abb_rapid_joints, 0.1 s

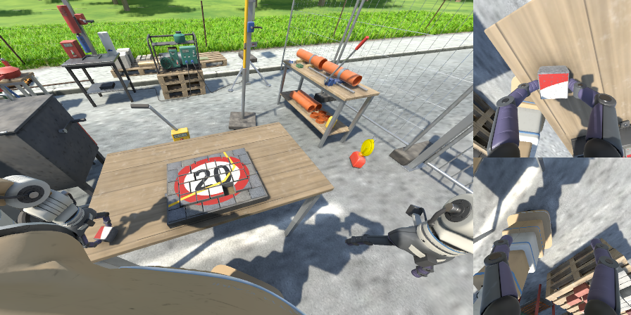R joints 106 46 -117 126 -71 0 -95, 308 -295 1007, 0 0 -100, -14 -99 0, 126, tips 0 -74 146, 0 74 147. L joints 77 100 -133 101 -33 -8 -78, 101 578 843, 0 1 -100, 97 26 0, 41, tips 0 32 145, 0 -26 146. Torso joints 616. Base. Camera 89 30 1485, 64 24 -73, 35 -94 0
T_ROB_R: MoveAbsJ [106.5,46.3,-117.4,126.0,-70.8,0.0,-94.9], vmax, fine, tool0;
T_ROB_R: g_MoveTo 126.1;
T_ROB_R: Set_thumb [0.0,-74.5,146.1];
T_ROB_R: Set_index [0.0,73.8,146.7];
T_ROB_L: MoveAbsJ [76.6,99.7,-133.3,101.4,-33.3,-7.6,-78.1], vmax, fine, tool0;
T_ROB_L: g_MoveTo 41.2;
T_ROB_L: Set_thumb [0.0,31.9,145.3];
T_ROB_L: Set_index [0.0,-25.9,145.9];
Set_torso [615.6];
Set_base [0.0,0.0,0.0];

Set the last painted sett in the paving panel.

T_ROB_R: MoveAbsJ [106.4,46.3,-117.5,126.0,-70.8,0.0,-94.9], vmax, fine, tool0;
T_ROB_R: Set_thumb [0.0,-74.4,146.1];
T_ROB_R: Set_index [0.0,73.6,146.8];
T_ROB_L: MoveAbsJ [76.7,99.8,-133.2,101.5,-33.6,-7.7,-78.1], vmax, fine, tool0;
T_ROB_L: g_MoveTo 26.8;
T_ROB_L: Set_thumb [0.0,11.9,139.9];
T_ROB_L: Set_index [0.0,4.0,134.5];
Set_base [0.0,-0.2,0.0];
